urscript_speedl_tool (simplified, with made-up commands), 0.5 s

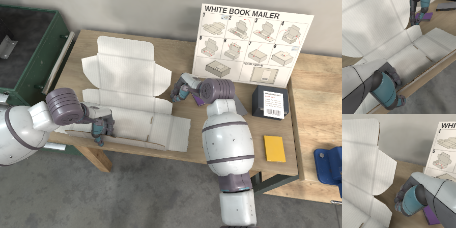R 34 787 491, -47 88 -8, -1 8 100, 0, tips 21 49 152, 30 64 155, 6 63 154. L -236 802 322, 0 92 -39, -26 -38 -89, 30, tips 21 -27 154, 29 -78 152, 6 -78 151. Base. Camera 1698, 2 89 46, 100 -2 0

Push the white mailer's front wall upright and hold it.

right: speedl(in_tool([-0.001, 0.000, -0.002, 0.00, 0.00, 0.00]), a=5)
right: rq_move(255)
right: set_thumb([0.000, 0.000, 0.000])
right: set_index([-0.002, -0.001, -0.001])
right: set_middle([0.000, 0.000, 0.000])
left: speedl(in_tool([0.000, 0.000, 0.000, 0.00, 0.00, 0.00]), a=5)
left: rq_move(139)
left: set_thumb([-0.001, -0.005, -0.001])
left: set_index([0.002, -0.015, 0.000])
left: set_middle([0.001, -0.017, 0.003])
set_base([0.000, 0.000, 0.000])
